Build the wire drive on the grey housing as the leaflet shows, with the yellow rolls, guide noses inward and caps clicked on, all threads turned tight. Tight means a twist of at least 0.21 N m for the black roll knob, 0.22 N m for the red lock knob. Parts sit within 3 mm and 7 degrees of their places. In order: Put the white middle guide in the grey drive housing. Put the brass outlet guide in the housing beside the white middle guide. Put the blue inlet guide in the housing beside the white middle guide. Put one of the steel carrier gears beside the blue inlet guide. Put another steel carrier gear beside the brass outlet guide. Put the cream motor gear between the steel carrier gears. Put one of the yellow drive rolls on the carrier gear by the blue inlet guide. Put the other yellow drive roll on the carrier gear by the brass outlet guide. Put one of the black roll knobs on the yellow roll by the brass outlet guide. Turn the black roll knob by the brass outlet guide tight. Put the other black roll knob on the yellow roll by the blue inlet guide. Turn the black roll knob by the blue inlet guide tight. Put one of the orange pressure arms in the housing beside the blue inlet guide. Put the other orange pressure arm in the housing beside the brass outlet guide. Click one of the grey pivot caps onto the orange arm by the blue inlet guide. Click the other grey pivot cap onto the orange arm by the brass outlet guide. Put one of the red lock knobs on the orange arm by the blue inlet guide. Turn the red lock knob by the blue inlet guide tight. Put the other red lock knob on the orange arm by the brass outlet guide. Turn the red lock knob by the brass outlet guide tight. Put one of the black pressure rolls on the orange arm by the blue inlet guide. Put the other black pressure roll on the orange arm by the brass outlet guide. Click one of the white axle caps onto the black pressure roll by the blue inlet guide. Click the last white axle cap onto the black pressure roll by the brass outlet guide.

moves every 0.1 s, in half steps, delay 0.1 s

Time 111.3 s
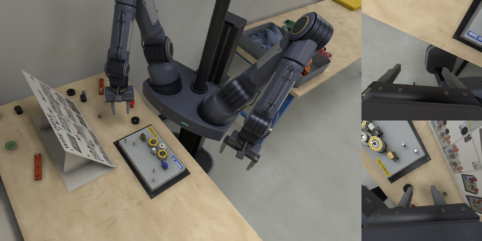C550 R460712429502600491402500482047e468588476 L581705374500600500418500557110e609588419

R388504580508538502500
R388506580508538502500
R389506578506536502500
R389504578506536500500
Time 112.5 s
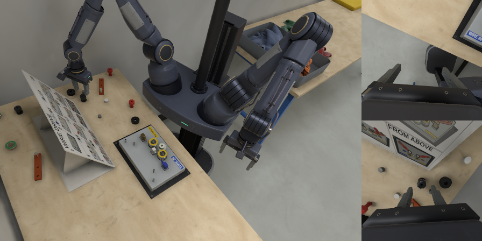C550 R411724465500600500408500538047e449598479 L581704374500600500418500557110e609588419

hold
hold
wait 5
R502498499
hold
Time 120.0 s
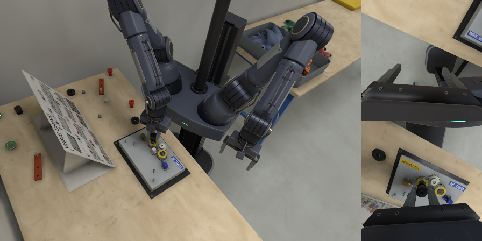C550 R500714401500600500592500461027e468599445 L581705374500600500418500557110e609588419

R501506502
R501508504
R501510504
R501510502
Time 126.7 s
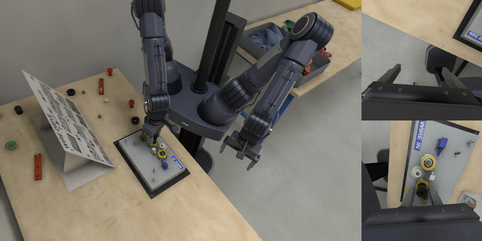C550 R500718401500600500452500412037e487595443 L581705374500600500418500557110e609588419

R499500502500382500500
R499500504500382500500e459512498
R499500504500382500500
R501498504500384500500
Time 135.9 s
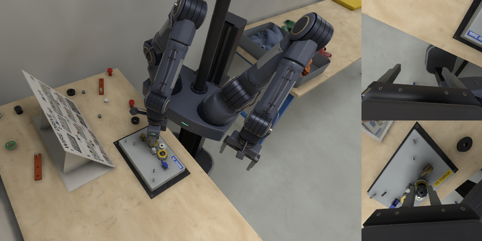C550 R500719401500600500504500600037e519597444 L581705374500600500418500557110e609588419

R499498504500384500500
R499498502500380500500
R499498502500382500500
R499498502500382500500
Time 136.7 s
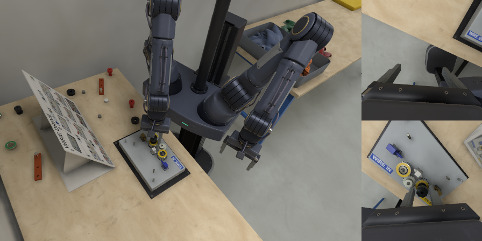C550 R501719401500600500400500497037e499594443 L581705374500600500418500557110e609588419

R499498504500384500500
R499498502500382500500
R499500502500382500500e458508495
R499500502500382500500
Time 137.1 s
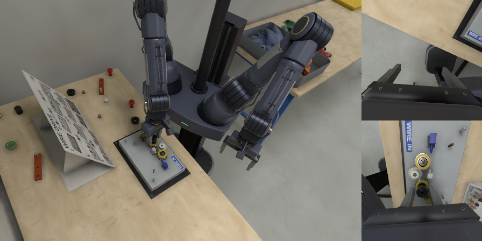C550 R501719401500600500436500424037e489595443 L581705374500600500418500557110e609588419

R499500504500384500500
R499498502500382500500
R499498502500384500500
R499498502500384500500
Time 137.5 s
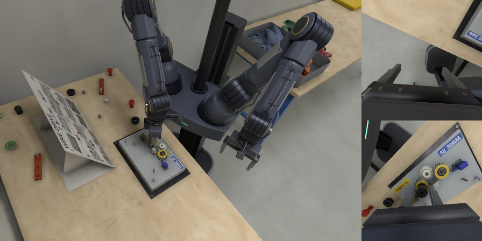C550 R500719401500600500513500401037e479597442 L581705374500600500418500557110e609588419

R499500504500382500500
R501500502500382500500e461516498
R501500502500380500500
R501498502501392498483
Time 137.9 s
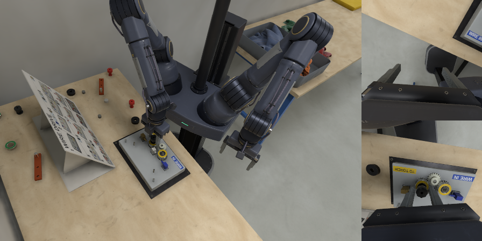C550 R500719401499600500583500444037e470601442 L581705374500600500418500557110e609588419

R499498504501436498500
R499500504498490499500
R501500502498550499500
R499498502500594500500
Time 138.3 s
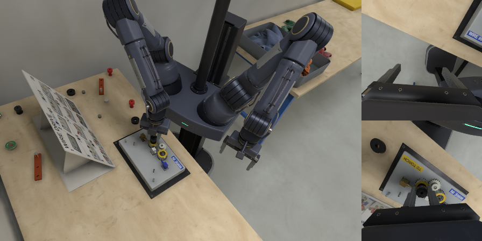C550 R500719401500600499597500474028e465603441 L581705374500600500418500557110e609588419

R499498502500616500500
R499498502500616500500e549478502
R499498502500618500490
R499498502500618500500
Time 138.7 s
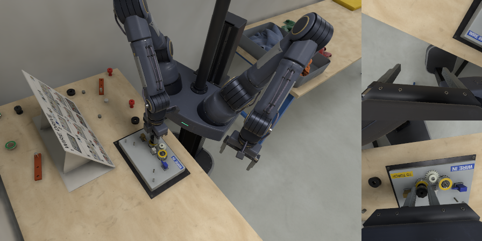C550 R501719401500600500549500413028e473599442 L581705374500600500418500557110e609588419

R499498502500618500500
R499498504500616500500
R499498504502620501500
R499498504502618501500
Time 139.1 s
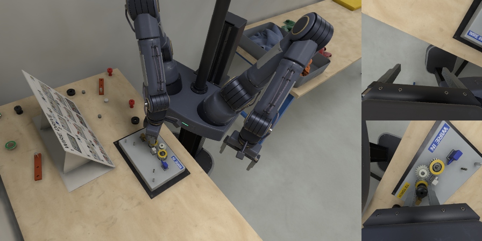C550 R501719401500600500468500405027e482596442 L581705374500600500418500557110e609588419

R499500504502618501500
R499500504500616500500
R501500504500618500500
R501500504502620501500e557498503
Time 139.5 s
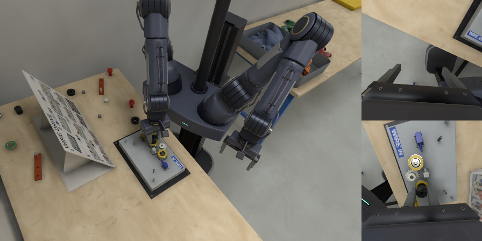C550 R500719400500600500408500461027e491595443 L581705374500600500418500557110e609588419

R501500504502618501500
R501500504500618500500
R501500504500616500500
R501500504500618500500
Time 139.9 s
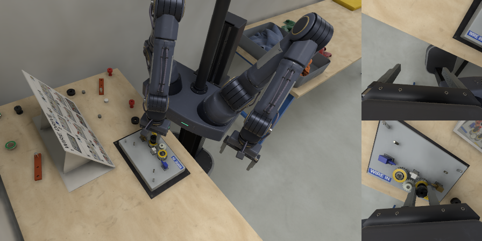C550 R500719400500600500409500542027e502595443 L581705374500600500418500557110e609588419

R501500504500618500500
R501500504500616500500
R501500504500616500500
R501500504500608500500
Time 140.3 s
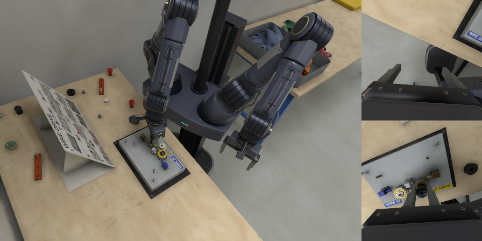C550 R500719401500600500471500596027e513596444 L581705374500600500418500557110e609588419

R501500502500570500500
R501500502500526500500
hold
hold
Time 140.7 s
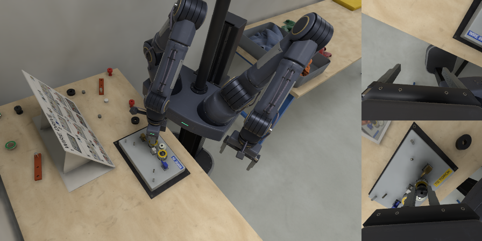C550 R500719401500600500513500599027e519598444 L581705374500600500418500557110e609588419

R501500502500492500510
R501500502500480500500e500500500
R501500502500442500500
R501500502500406500500
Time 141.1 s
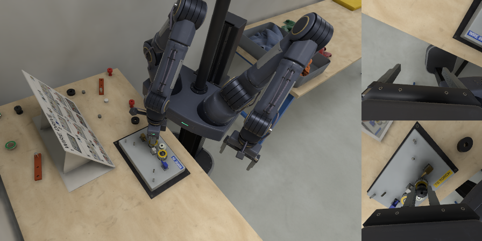C550 R500719401500600500504500600035e519598444 L581705374500600500418500557110e609588419

R499498502500384500500
R499498504500380500500
R499498504500384500500
R499498504500380500500
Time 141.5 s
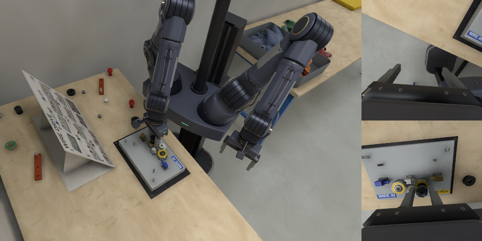C550 R501719401500600500431500573037e510595443 L581705374500600500418500557110e609588419

R499498502500382500500
R499500502500382500500
R499500502500384500500
R499500502500382500500
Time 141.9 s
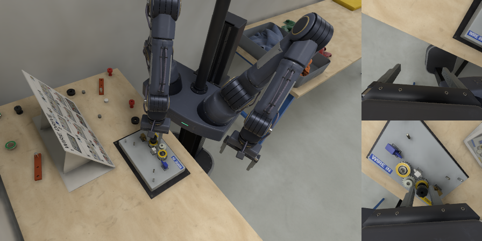C550 R501719401500600500400500496037e499594443 L581705374500600500418500557110e609588419

R499498502500384500500
R499498502500384500500e457504497
R499498504500384500500
R499500504500384500500
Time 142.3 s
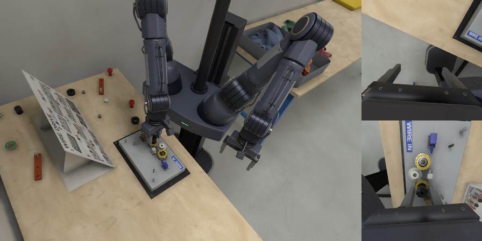C550 R501719401499600500436500423037e489595443 L581705374500600500418500557110e609588419

R499500502500384500500
R499498502500384500500
R499498502500382500500
R499498504501382498500
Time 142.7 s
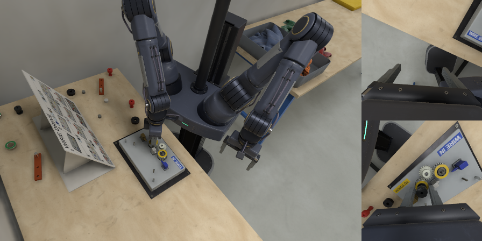C550 R500719401499600500514500401037e479597442 L581705374500600500418500557110e609588419

R499500502501384498500e460514496
R499500502500382500500
R501500502500384500500
R501500504500392500482
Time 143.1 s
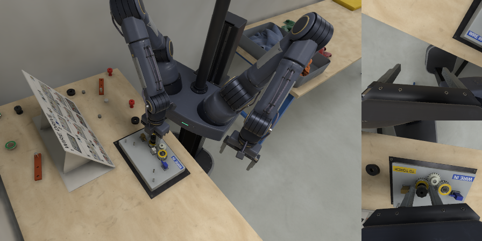C550 R500719401500600500583500444037e471600441 L581705374500600500418500557110e609588419

R499498502498436499500
R501498502498490499500
R501498502500550500500
R501500502500592500500
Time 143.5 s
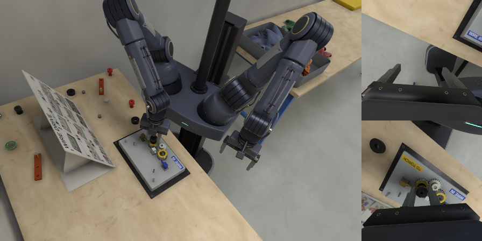C550 R500719401500600500597500474027e466603441 L581705374500600500418500557110e609588419

R501500502500614500500
R499500502500618500500
R499500502500620500500
R499500502500620500490
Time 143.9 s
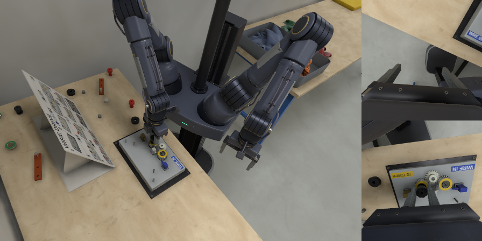C550 R500719401500600500549500413027e472600441 L581705374500600500418500557110e609588419

R499500502500620500500e553484503
R499500504500618500500
R499500504499616502500
R499500504499618502500
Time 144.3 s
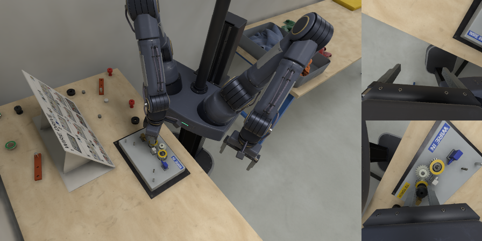C550 R500719401500600500467500406027e482596442 L581705374500600500418500557110e609588419

R499500504500616500500
R501500504500616500500
R501500504500618500500
R501500504500618500500
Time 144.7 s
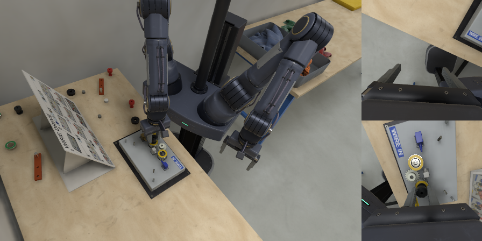C550 R500719400500600500408500460027e492595443 L581705374500600500418500557110e609588419

R501500504500620500500
R501500504500618500500
R501500504500616500500
R501500504500618500500e558506501
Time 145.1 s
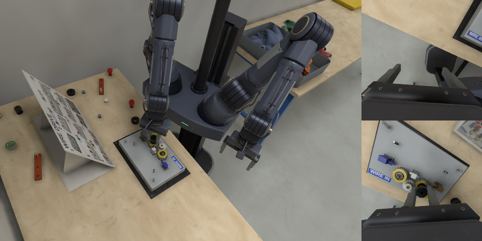C550 R500719400500600500409500542027e502594443 L581705374500600500418500557110e609588419

R501500504500618500500
R501500504500618500500
R501500504500616500500
R501500504500608500500
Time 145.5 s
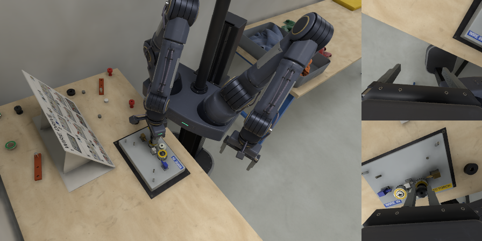C550 R500719401500600500471500596027e513596443 L581705374500600500418500557110e609588419

R501500502500570500500
R501500502500528500500
hold
R501500502500500500500
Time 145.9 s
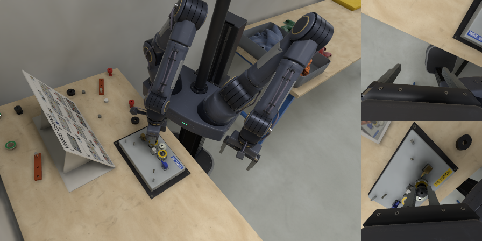C550 R500719401500600500513500599027e520598443 L581705374500600500418500557110e609588419

hold
hold
R501500502500492500510
R501500502500480500500
R501500502500442500500
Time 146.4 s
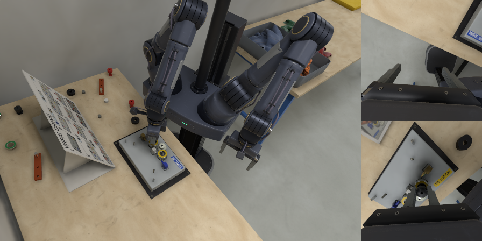C550 R500719401500600500510500599027e520598443 L581705374500600500418500557110e609588419

R501500504500404500500
R499500504500384500500
R499498502500380500500e449492499
R499498502500382500500
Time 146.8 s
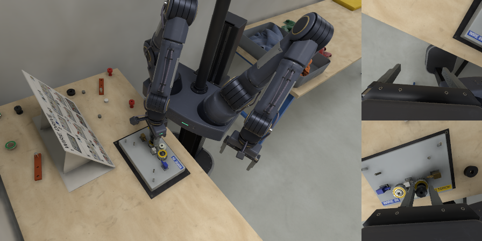C550 R500719401500600500447500585037e512596443 L581705374500600500418500557110e609588419

R499498502500382500500
R499498502500384500500
R499500502500382500500
R499500502500384500500
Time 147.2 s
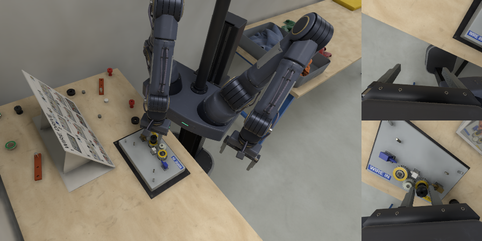C550 R501719401500600500402500517037e501595443 L581705374500600500418500557110e609588419

R499498504500384500500
R499498504500384500500
R499498502500384500500e457506497
R499500502500382500500
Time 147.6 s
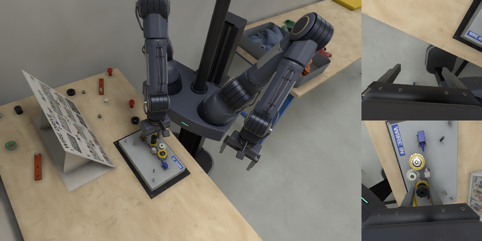C550 R500719401500600500421500439037e491595443 L581705374500600500418500557110e609588419

R499500502500382500500
R499500504500384500500
R499498502500384500500
R499498502500384500500
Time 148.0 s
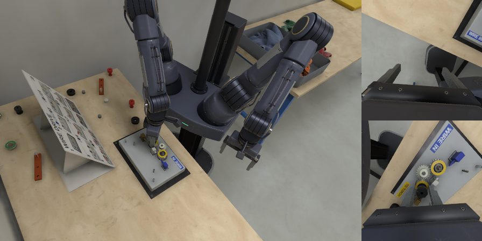C550 R500719401500600500493500400037e481597442 L581705374500600500418500557110e609588419

R499498502500384500500
R501500502500384500500e462514496
R501500502500384500500
R501500504500382500500
